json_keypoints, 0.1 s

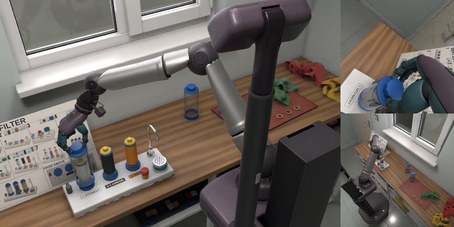R 474 454 1029, -2 0 -100, 2 100 0, 35, tips 15 20 124, 24 70 126, 6 70 126, -10 43 56, -22 41 51. Base. Camera -507 595 1868, 70 -37 -61, -49 -87 -4
{"arm": {"points": [475.4, 454.4, 1149.1, 473.1, 426.9, 1029.1, 474.0, 481.8, 1029.0], "thumb": [15.3, 20.3, 124.3], "index": [24.3, 70.3, 125.5], "middle": [5.9, 70.3, 125.6], "ring": [-9.9, 43.0, 55.9], "little": [-21.6, 41.3, 50.8]}, "base": [0.0, 0.0, 0.000]}

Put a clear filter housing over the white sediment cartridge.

{"arm": {"points": [475.5, 454.9, 1130.4, 473.6, 434.9, 1010.4, 474.3, 474.8, 1010.4], "thumb": [16.5, 32.2, 122.2], "index": [22.7, 64.8, 124.3], "middle": [5.7, 65.1, 124.2], "ring": [-10.2, 42.4, 56.1], "little": [-21.2, 41.3, 50.8]}, "base": [0.0, -0.1, 0.000]}
